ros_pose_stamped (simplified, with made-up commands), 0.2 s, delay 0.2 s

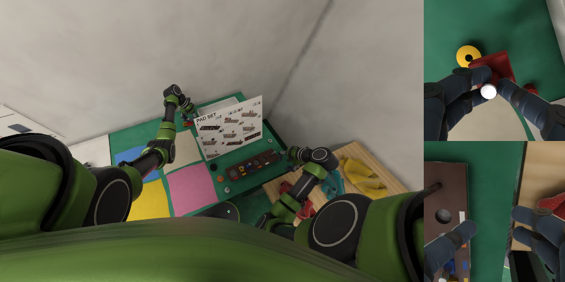R 404 -350 918, 0 0 -100, -76 -65 0, 34, tips 0 -26 145, 12 25 146, -12 25 146. L 648 241 881, 0 6 -100, 2 -100 -6, 4, tips 0 10 144, 12 -11 146, -12 -10 146. Base. Head 8 62. Camera 98 8 1659, 46 7 -88, 14 -99 0
right_pose: {position: {x: 0.4042, y: -0.3498, z: 0.9179}, orientation: {x: 0.908, y: -0.419, z: -0.001, w: 0.002}}
right_gripper: {position: 0.0343}
right_thumb: {thumb_x: 0.0000, thumb_y: -0.0263, thumb_z: 0.1451}
right_index: {index_x: 0.0115, index_y: 0.0249, index_z: 0.1462}
right_middle: {middle_x: -0.0115, middle_y: 0.0254, middle_z: 0.1465}
left_pose: {position: {x: 0.6484, y: 0.2413, z: 0.8815}, orientation: {x: -1.000, y: -0.008, z: -0.002, w: 0.028}}
left_gripper: {position: 0.0038}
left_thumb: {thumb_x: 0.0000, thumb_y: 0.0103, thumb_z: 0.1443}
left_index: {index_x: 0.0115, index_y: -0.0112, index_z: 0.1464}
left_middle: {middle_x: -0.0115, middle_y: -0.0099, middle_z: 0.1462}
base: {forward: 0.0000, left: 0.0000, turn_left: 0.000}
head: {pan: 0.139, tilt: 1.081}

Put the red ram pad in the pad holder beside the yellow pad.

right_pose: {position: {x: 0.4042, y: -0.3493, z: 0.9182}, orientation: {x: 0.908, y: -0.419, z: -0.001, w: 0.002}}
right_gripper: {position: 0.0345}
right_thumb: {thumb_x: 0.0000, thumb_y: -0.0263, thumb_z: 0.1450}
right_index: {index_x: 0.0115, index_y: 0.0258, index_z: 0.1465}
right_middle: {middle_x: -0.0115, middle_y: 0.0254, middle_z: 0.1462}
left_pose: {position: {x: 0.5870, y: 0.2936, z: 0.8874}, orientation: {x: -0.995, y: -0.092, z: 0.001, w: 0.027}}
left_gripper: {position: 0.0000}
left_thumb: {thumb_x: 0.0000, thumb_y: -0.0039, thumb_z: 0.1375}
left_index: {index_x: 0.0115, index_y: 0.0012, index_z: 0.1411}
left_middle: {middle_x: -0.0115, middle_y: 0.0019, middle_z: 0.1412}
base: {forward: -0.0002, left: 0.0001, turn_left: 0.000}
